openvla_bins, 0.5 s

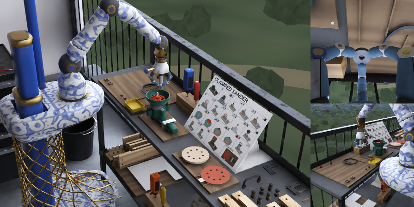R 29 -90 2537, 0 86 50, -3 -50 86, 28, tips 0 -23 132, 19 11 132, -19 10 132. Base. Camera 1298, 0 -86 -50

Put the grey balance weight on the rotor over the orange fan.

103 119 78 128 128 128 24 128 128 128 128 128 128 128 128 128 128 128 128
